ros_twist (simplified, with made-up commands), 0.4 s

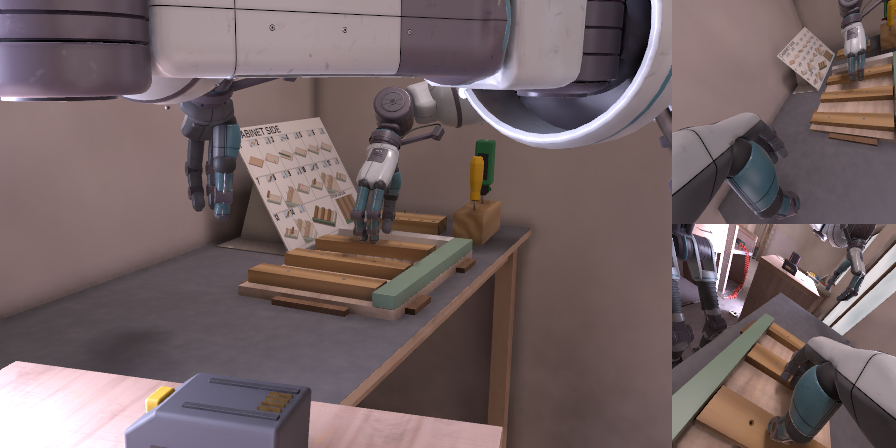R 630 -192 934, 1 0 -100, -30 95 -1, 61, tips 21 17 153, 29 99 155, 6 99 154. L 533 278 1065, 0 0 -100, -91 40 0, 60, tips 21 -18 154, 29 -98 155, 6 -98 154. Base. Camera -310 905 1259, 68 -70 -21, -72 -69 0

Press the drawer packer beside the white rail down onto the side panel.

right_twist: {linear: {x: -0.138, y: -0.042, z: -0.037}, angular: {x: 0.00, y: 0.00, z: 0.00}}
right_gripper: {position: 0.061}
right_thumb: {thumb_x: 0.000, thumb_y: 0.000, thumb_z: 0.000}
right_index: {index_x: 0.000, index_y: 0.000, index_z: 0.000}
right_middle: {middle_x: 0.000, middle_y: 0.000, middle_z: 0.000}
left_twist: {linear: {x: 0.000, y: 0.000, z: 0.000}, angular: {x: 0.00, y: 0.00, z: 0.00}}
left_gripper: {position: 0.059}
left_thumb: {thumb_x: 0.000, thumb_y: 0.000, thumb_z: 0.000}
left_index: {index_x: 0.000, index_y: 0.000, index_z: 0.000}
left_middle: {middle_x: 0.000, middle_y: 0.000, middle_z: 0.000}
cmd_vel: {linear: {x: 0.001, y: 0.000}, angular: {z: 0.001}}
